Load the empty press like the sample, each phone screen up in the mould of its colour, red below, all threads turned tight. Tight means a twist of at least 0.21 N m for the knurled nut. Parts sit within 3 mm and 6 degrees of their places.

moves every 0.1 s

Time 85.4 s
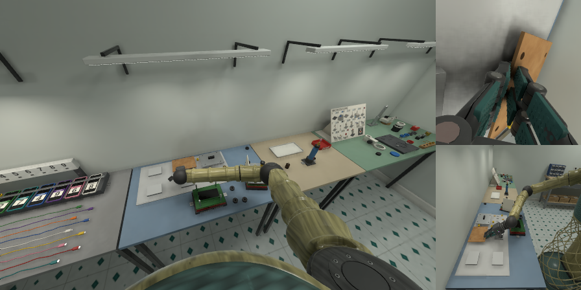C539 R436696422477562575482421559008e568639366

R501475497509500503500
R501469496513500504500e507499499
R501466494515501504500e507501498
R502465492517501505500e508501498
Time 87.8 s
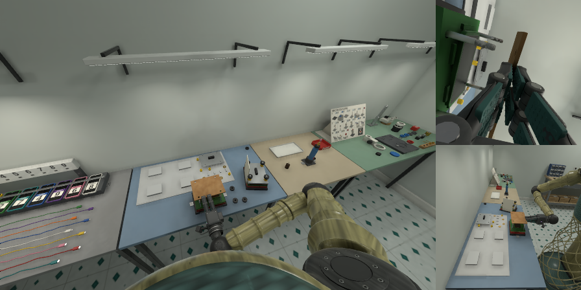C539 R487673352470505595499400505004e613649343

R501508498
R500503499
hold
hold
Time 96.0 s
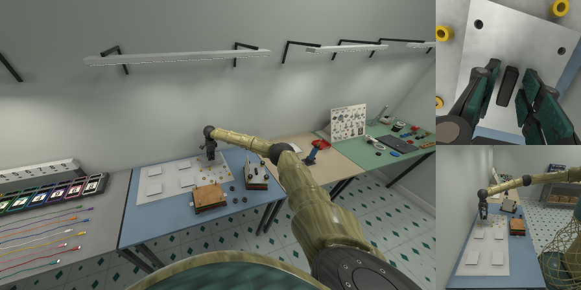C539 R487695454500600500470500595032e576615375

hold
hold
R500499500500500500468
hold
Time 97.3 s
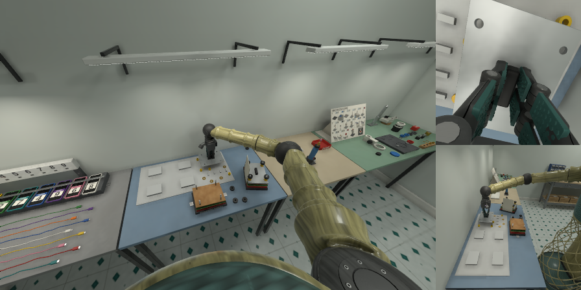C539 R487685445500600500470500595016e582613375

R499479456
R499478453
R499477450e524496493
R499478450
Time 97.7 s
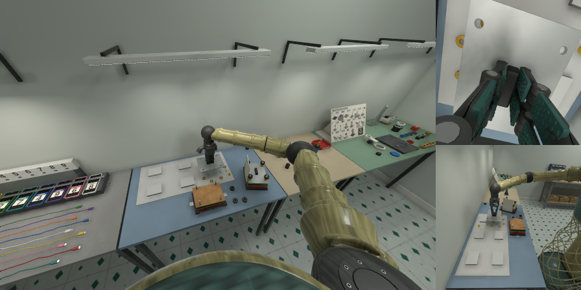C539 R487677424500600501470499595016e594610372

R499479451
R499481450e517497494
R499484449e515500494
R498489447e514501494
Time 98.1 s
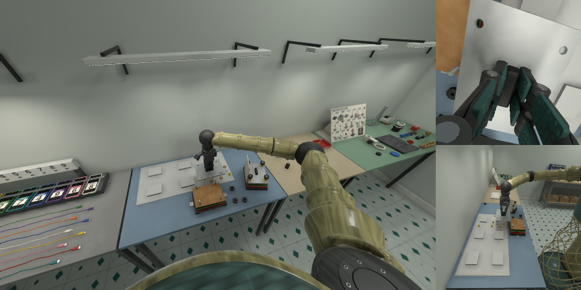C539 R486670402500600501470499595016e602609369

R499493448e511501495
R499496449e509503495
R499498451e507504496
R499500458e505504497
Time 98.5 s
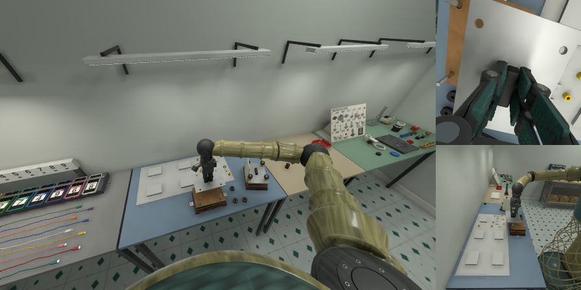C539 R487669381500600501470500595016e606610367

R499500465e504505497
R499499474e501504498
R499499482e500503499
R499499491
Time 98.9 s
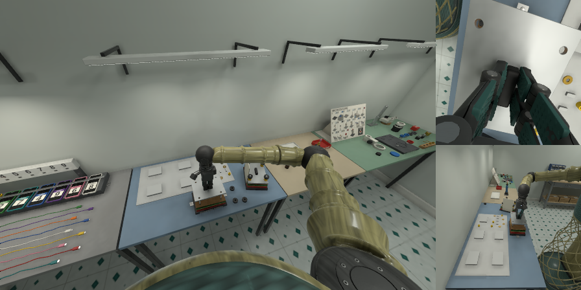C539 R486669370500600500470500595016e607612366

hold
hold
R500503500
R500507500
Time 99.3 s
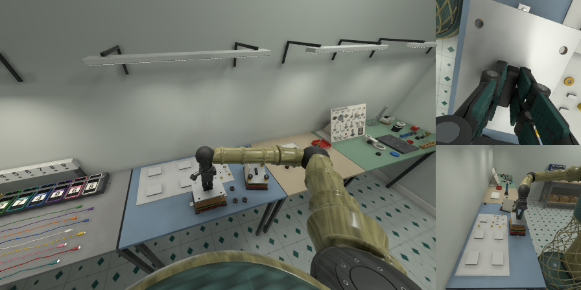C539 R486671370500600500470500595016e607613366

R500507500
R500505499
R500504499
R499503499
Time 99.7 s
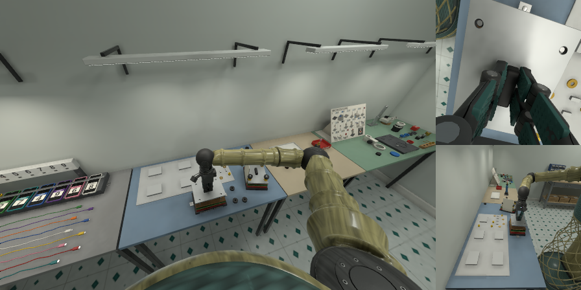C539 R487674370500600500470500595016e607614365

hold
R500499500
hold
hold
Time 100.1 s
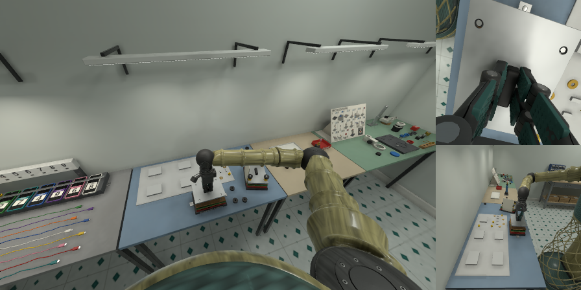C539 R487674370500600500470500595016e607614365

R500502499
R500506499
R500507500
R499506500
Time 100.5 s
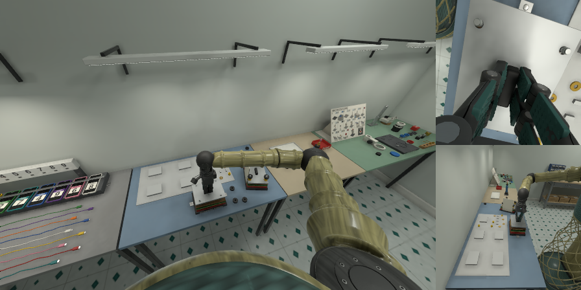C539 R487677370500600500470500595016e607615365

R499505500
R500504500
hold
R500499499
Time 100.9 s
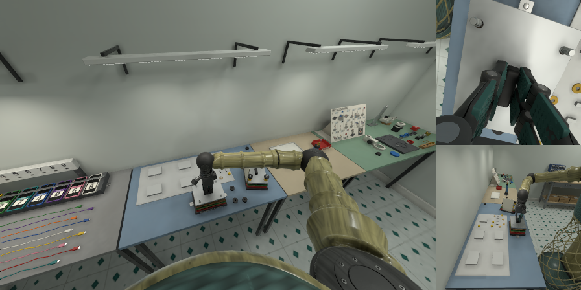C539 R487679370500600500470500595016e607616365

hold
hold
R499504500
R499510500
R500511499
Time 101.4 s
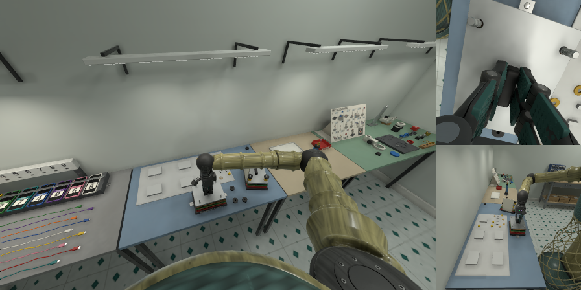C539 R486682370500600500470500595016e606616365

R500510499500500500518e500508497
Re498508498
R500504500
hold
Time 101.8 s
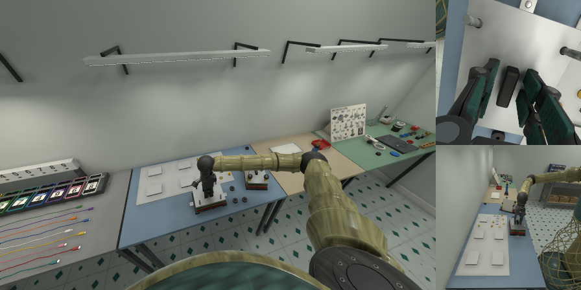C539 R486684370500600499470500595035e607619364

hold
hold
R500492499
R500483500500500499496
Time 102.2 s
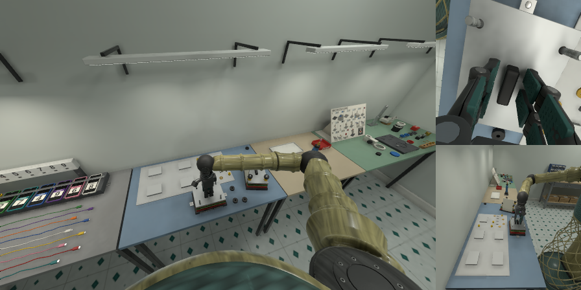C539 R487682370500600500470501595034e607618364

R500472503500500500497
R501468509
R502476526e500487504
R503488543e498492503
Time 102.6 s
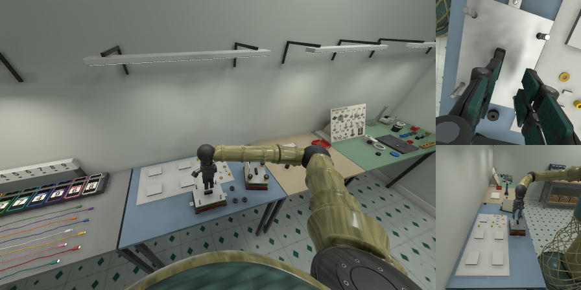C539 R487671379500600500470500595031e607612366

R504500551e497495503
R504510549e497499502
R504525538e495508500
R502538526e495514498
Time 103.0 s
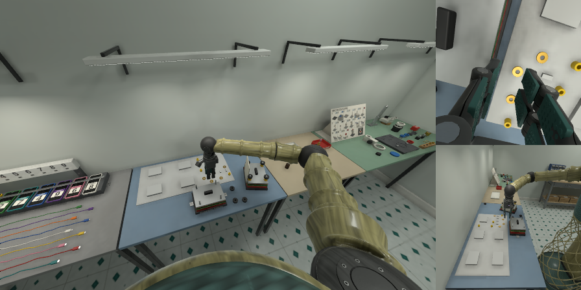C539 R489679398500600499470501595031e605612367

R501541516e494515498
R501534511e495513498
R501526506
R500517503
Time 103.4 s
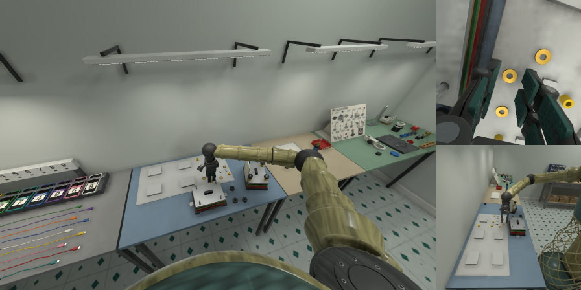C539 R489692402500600499470501595031e603617366

R500508501
hold
hold
hold
hold
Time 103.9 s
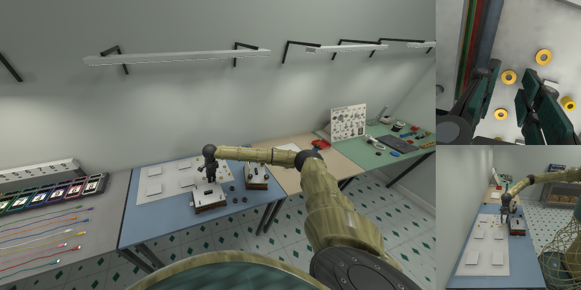C539 R489693403500600499470500595031e603618366

R499508501
R500514501
R500515500
R500511500
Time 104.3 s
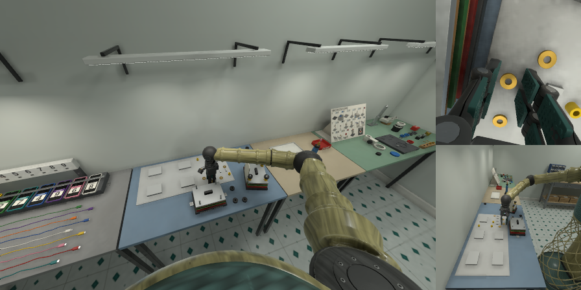C539 R489698403500600499470501595031e602619366

R499506500
hold
hold
R500500500500500500481
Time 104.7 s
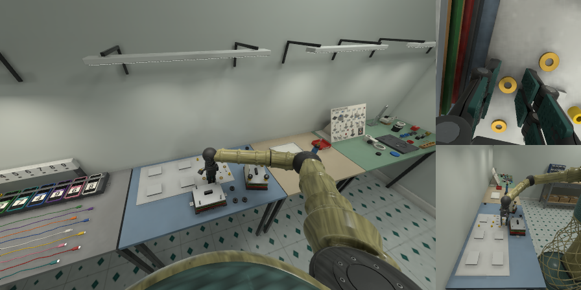C539 R489700403500600499470501595031e602620366

hold
hold
hold
hold
hold
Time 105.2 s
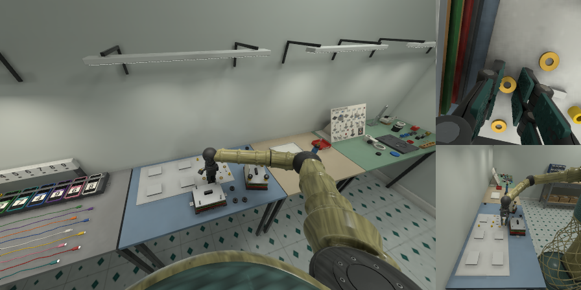C539 R489700403500600499470501595022e602620366

R500492499e501500499
R500483499
R500475500
R500470499
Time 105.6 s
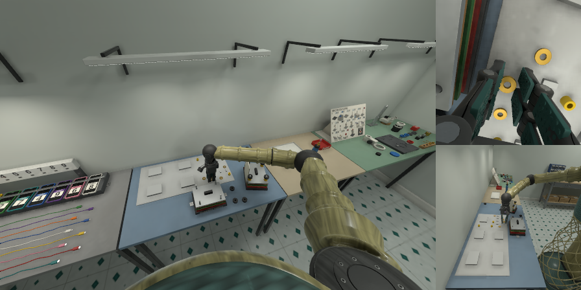C539 R489692403500600500470500595022e603618366

R501463496e507486502
R503459491e509486501
R507461483e513485499
R511468477e516487496
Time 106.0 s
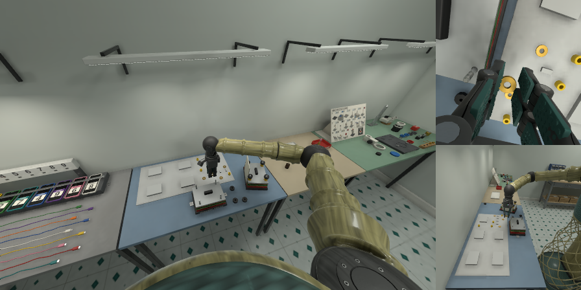C539 R492675397500600500470500595022e607611366

R511480475e516492494
R511492476e515497493
R508499480
R506501486
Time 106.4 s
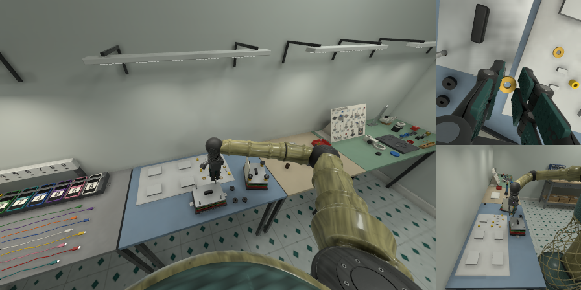C539 R496671388500600500470500595022e614609363

R503501493
hold
hold
R499504500
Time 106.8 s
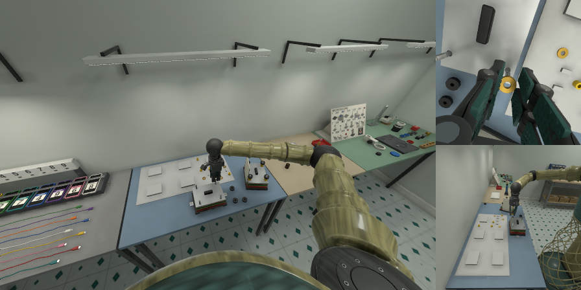C539 R497672387500600499470501595022e615609363

R499509499501500499500
R499513499
R499515500
R500513500
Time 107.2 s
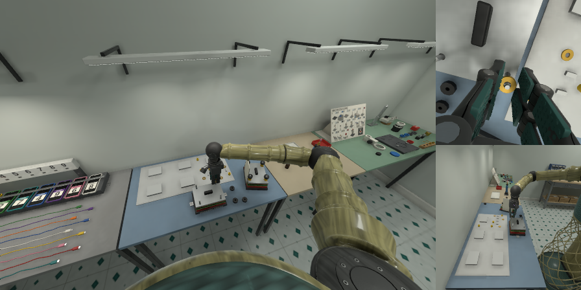C539 R497678387501600500470500595022e614610363

R500510499
R500506499
hold
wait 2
R500500500
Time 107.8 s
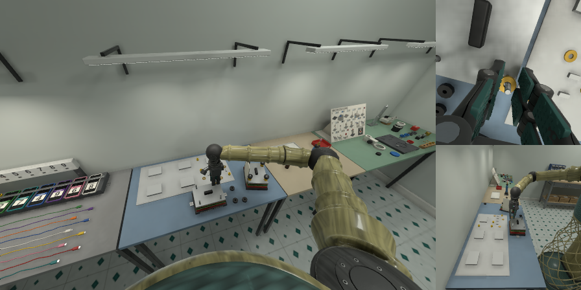C539 R497680387501600500470500595022e614611363

R500502500
R500503500e500505498
R499502501
hold
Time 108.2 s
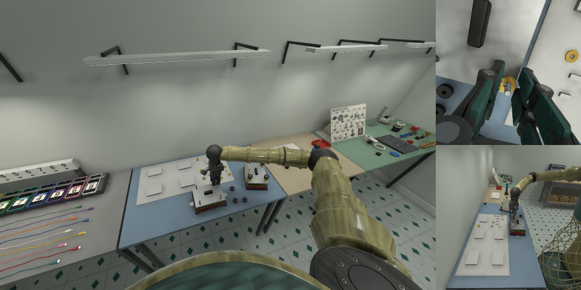C539 R497681387501600500470500595022e614613362

R498500499
R499500498
hold
R500500499
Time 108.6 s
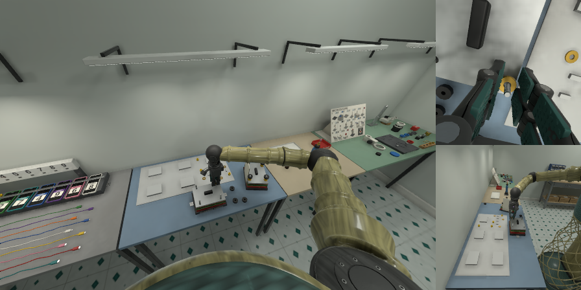C539 R497681387501600500470500595022e614613362

R500500500
R500502500
R500504500
R500505500
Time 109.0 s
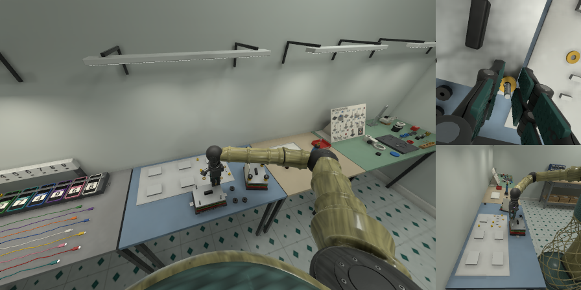C539 R497683387501600500470500595022e614613362

R500505500
R500505500
R499505499
R499504499500500500511
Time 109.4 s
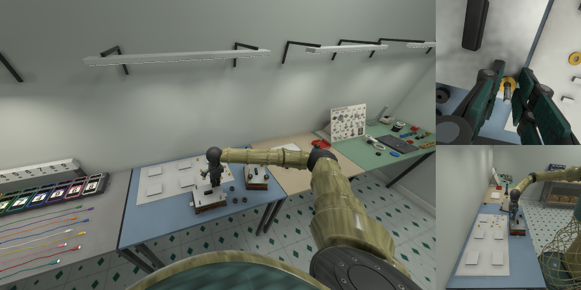C539 R497685387501600500470500595022e613614362

hold
hold
hold
hold
hold
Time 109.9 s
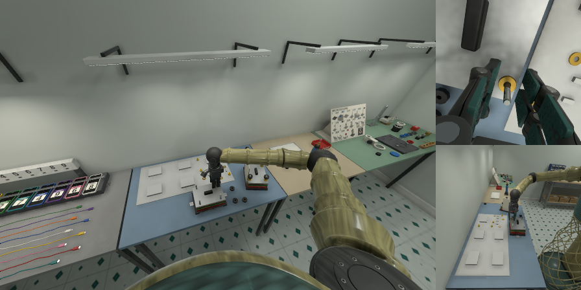C539 R497685387501600500470500595033e613614362

R500493500
R500484500
R499475501e502492502
R497471503e498491504
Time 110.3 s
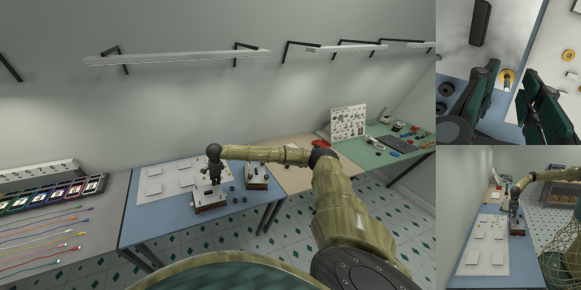C539 R496677387501600500470500595033e614612362

R486477513e487494509
R476490524e474499514
R473510527e471506513
R475526526e472513509
